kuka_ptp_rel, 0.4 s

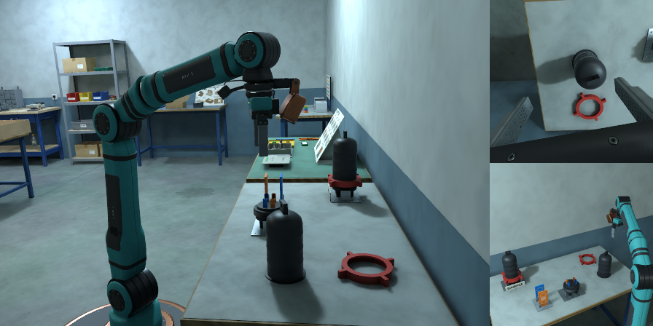R joints 37 -2 77 0 105 -37, 497 -326 373, 0 0 -100, 0 100 0, 110. Camera 412 -1290 569, 4 97 -24, 100 -6 -4

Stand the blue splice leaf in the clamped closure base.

PTP_REL {A1 -5.68, A2 -2.63, A3 4.71, A4 0.02, A5 -2.00, A6 3.14}
GRIP(70.0)
